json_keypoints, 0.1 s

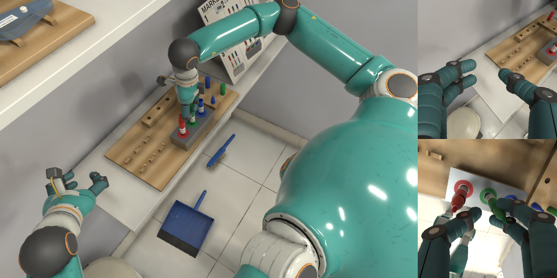R 503 22 129, 11 -9 -99, 52 -84 13, 13, tips 0 -16 146, 12 20 148, -12 9 145. L 474 372 223, 70 -43 -57, -54 -84 -2, 29, tips 0 24 145, 12 -23 146, -12 -22 146. Base. Camera 64 391 790, 40 -41 -82, -73 -69 -2
{"right": {"points": [489.8, 33.3, 247.4, 493.9, 36.3, 126.4, 511.3, 8.0, 130.9], "thumb": [0.0, -16.1, 145.7], "index": [11.5, 19.7, 148.0], "middle": [-11.5, 9.3, 144.6]}, "left": {"points": [390.2, 424.3, 291.6, 460.6, 351.6, 222.5, 486.9, 392.7, 223.3], "thumb": [0.0, 23.6, 145.3], "index": [11.5, -22.6, 146.5], "middle": [-11.5, -22.1, 146.2]}, "base": [0.0, 0.0, 0.000]}

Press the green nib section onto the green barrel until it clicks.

{"right": {"points": [484.4, 37.4, 244.9, 488.6, 38.5, 123.0, 514.8, 4.5, 131.5], "thumb": [0.0, -16.2, 145.0], "index": [11.5, 9.8, 145.0], "middle": [-11.5, 40.5, 150.7]}, "left": {"points": [390.9, 423.8, 291.2, 461.1, 351.1, 222.1, 487.6, 392.4, 222.9], "thumb": [0.0, 23.5, 145.4], "index": [11.5, -23.4, 146.4], "middle": [-11.5, -22.2, 146.2]}}
